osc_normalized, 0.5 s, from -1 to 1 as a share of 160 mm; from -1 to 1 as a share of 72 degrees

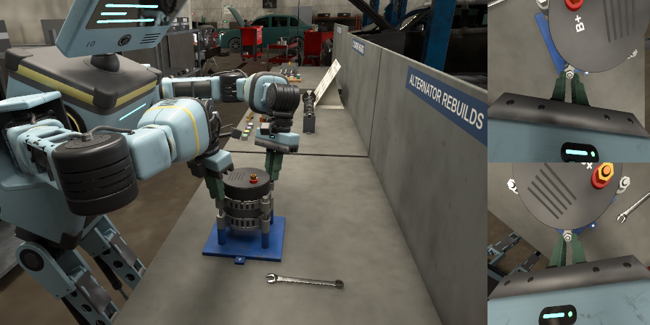R 402 -131 999, 13 16 -98, 82 -57 1, 12. L 528 -10 1000, -12 -17 -98, -83 56 0, 12. Base. Camera 569 -885 1397, -12 92 -38, 99 12 -2

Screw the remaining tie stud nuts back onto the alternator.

[-0.021, 0.041, -0.001, 0.007, 0.000, -0.740, 1.00, 0.017, -0.042, -0.001, -0.001, 0.004, -0.746, 1.00, 0.000, 0.000, 0.000]
